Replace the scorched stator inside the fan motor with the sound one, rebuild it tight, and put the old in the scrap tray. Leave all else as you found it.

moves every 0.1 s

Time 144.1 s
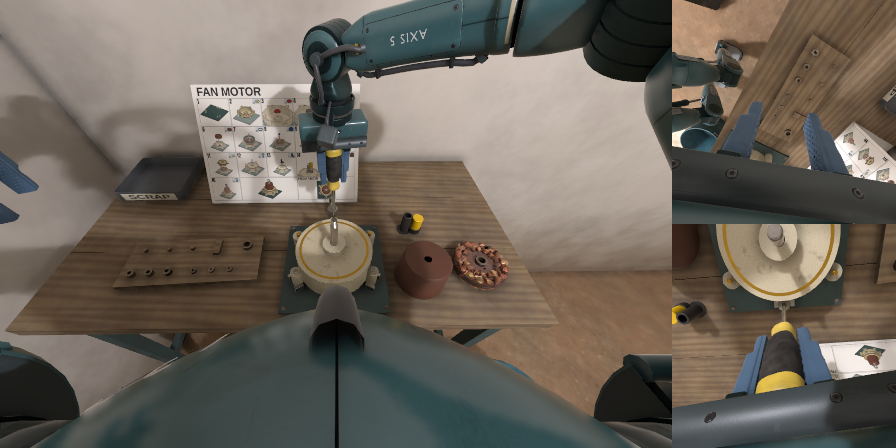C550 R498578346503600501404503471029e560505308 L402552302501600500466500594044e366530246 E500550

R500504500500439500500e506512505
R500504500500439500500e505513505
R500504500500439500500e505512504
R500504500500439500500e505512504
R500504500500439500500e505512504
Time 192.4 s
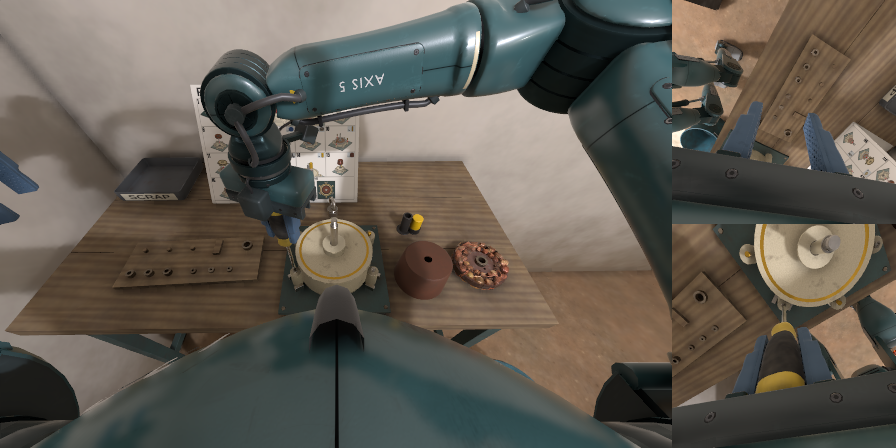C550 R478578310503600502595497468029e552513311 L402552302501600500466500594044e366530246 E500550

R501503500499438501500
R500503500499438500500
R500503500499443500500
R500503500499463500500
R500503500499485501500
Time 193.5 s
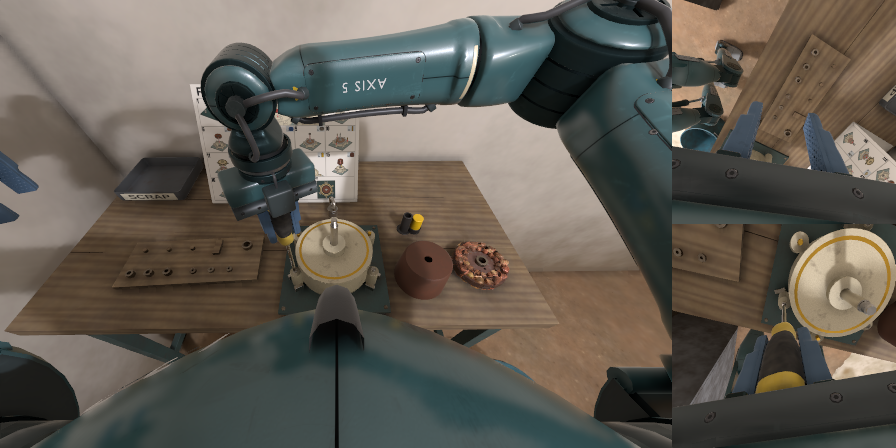C550 R479577310503600500591497542029e553517312 L402552302500600500466500594044e366530246 E500550

R500499500500558500500
R499499500500560500500
R499500501500560499500
R500500501501560499500e497485495
R500500500501560499500
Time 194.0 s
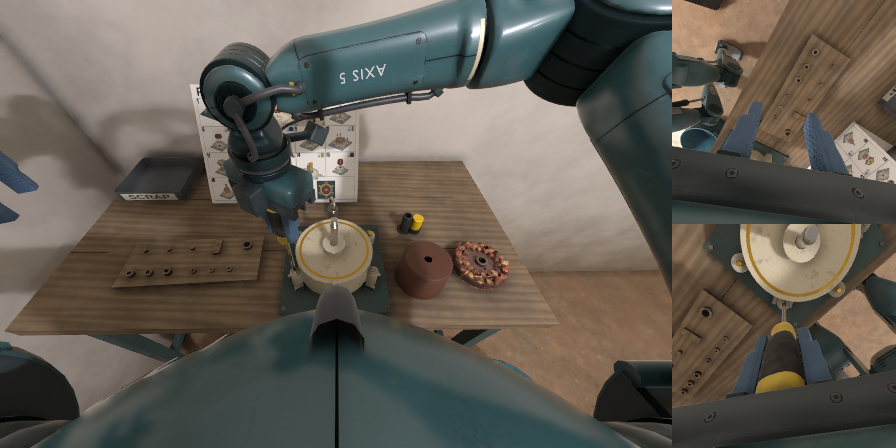C550 R479577310503600501580498439029e552511310 L402552302500600500466500594044e366530246 E500550

R500499500501560500500
R500500500501560500500
R500500500500560500500e497485493
R500500501500560499500
R500499501500560500500
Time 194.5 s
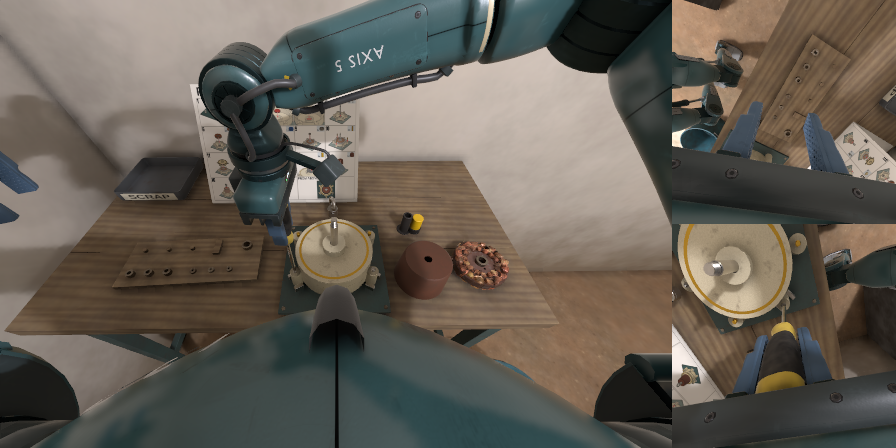C550 R479577311504600500484501401029e551503307 L402552302500600500466500594044e366530246 E500550

R500499500501560500500
R501500500501560499500
R501500500500560499500e492482489
R500500500500560500500
R500499500500560500500
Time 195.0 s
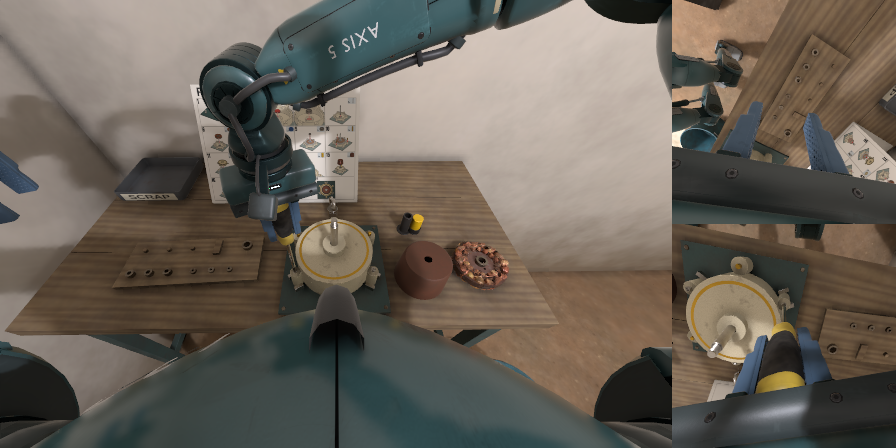C550 R479578311503600500405503468029e548495301 L402552302500600500466500594044e366530246 E500550

R500500500500559499500
R500500500501559499500
R501500500501560499500
R501499500500560500500
R500500500500556500500e487483482
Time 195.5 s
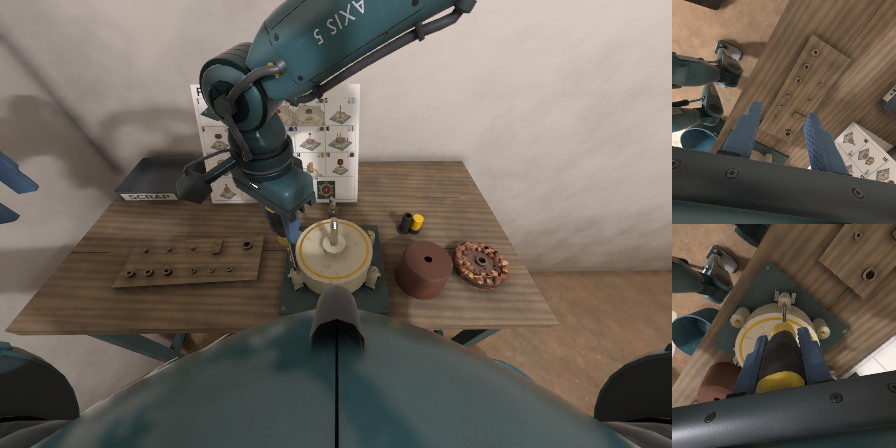C550 R480578311503600500427502568029e543486294 L402552302500600500466500594044e366530246 E500550

R500502500500536500500
R500503500
R500504500500502500500
R500505500500496500500
R500504500500476500500
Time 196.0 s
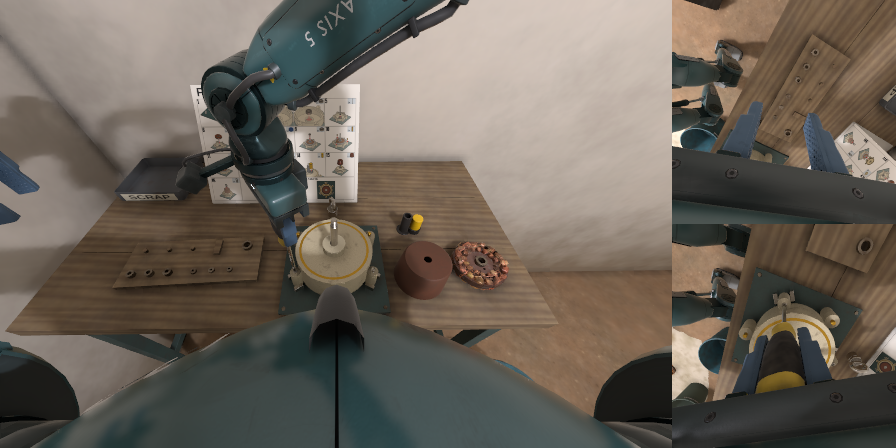C550 R480579311504600500442502582029e539484291 L402552302500600500466500594044e366530246 E500550

R500504500500454500500
R500504500499442500500
R500504500499439501500
R500504500499439501500
R500504500499439501500
